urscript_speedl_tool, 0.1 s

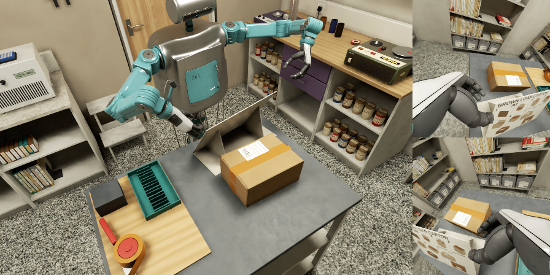R -91 625 745, 34 62 71, 52 51 -69, 40, tips 15 19 125, 22 75 126, 4 75 125. L 343 629 1075, -80 58 -17, -51 -50 69, 40, tips 14 -19 124, 21 -74 125, 4 -74 125. Base. Camera 972, -5 69 72, 100 7 0

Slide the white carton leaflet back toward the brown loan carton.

halt
